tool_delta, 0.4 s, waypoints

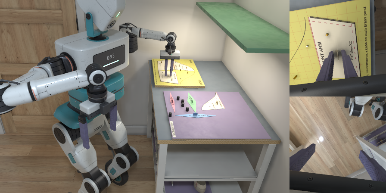R -151 629 769, 0 100 0, 62 0 79, 128. L 185 758 1609, 0 100 0, -100 0 -2, 22. Base. Camera 795, 1 51 86, 100 -3 0

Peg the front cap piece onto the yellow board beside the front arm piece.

R500500500 L533474457500500499500 B500500500
